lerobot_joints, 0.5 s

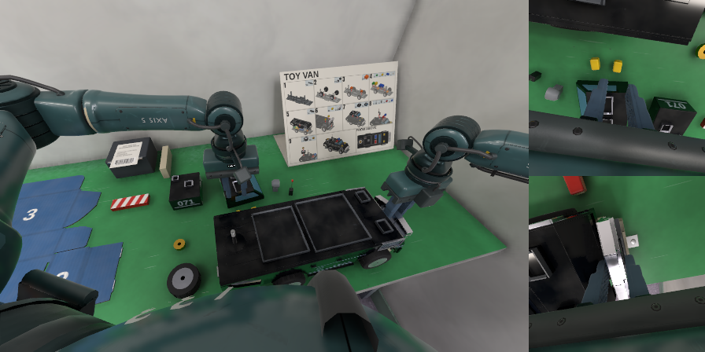R joints 92 44 -103 100 -90 78 27, 468 -195 95, 0 1 -100, 49 -87 0, 23. L joints 89 47 -96 113 -93 84 90, 413 179 111, -1 0 -100, -41 91 0, 26. Torso joints 381. Base. Head 16 46. Camera 107 22 511, 67 19 -72, 27 -96 0
{"right_j1.pos": 92.4, "right_j2.pos": 43.8, "right_j3.pos": -102.9, "right_j4.pos": 100.1, "right_j5.pos": -90.1, "right_j6.pos": 78.3, "right_j7.pos": 26.7, "right_grip.pos": 21, "left_j1.pos": 89.0, "left_j2.pos": 47.4, "left_j3.pos": -95.8, "left_j4.pos": 113.1, "left_j5.pos": -92.8, "left_j6.pos": 84.2, "left_j7.pos": 90.1, "left_grip.pos": 23, "t1.pos": 381.3, "forward.pos": 0.0, "left.pos": 0.0, "turn_left.pos": 0.0, "pan.pos": 15.6, "tilt.pos": 45.7}

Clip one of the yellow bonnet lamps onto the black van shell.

{"right_j1.pos": 97.5, "right_j2.pos": 48.1, "right_j3.pos": -99.9, "right_j4.pos": 102.4, "right_j5.pos": -85.8, "right_j6.pos": 84.3, "right_j7.pos": 26.2, "right_grip.pos": 21, "left_j1.pos": 83.8, "left_j2.pos": 46.7, "left_j3.pos": -98.4, "left_j4.pos": 111.7, "left_j5.pos": -99.0, "left_j6.pos": 79.6, "left_j7.pos": 90.5, "left_grip.pos": 23, "t1.pos": 381.5, "forward.pos": 0.0, "left.pos": -0.1, "turn_left.pos": 0.0, "pan.pos": 15.5, "tilt.pos": 45.7}
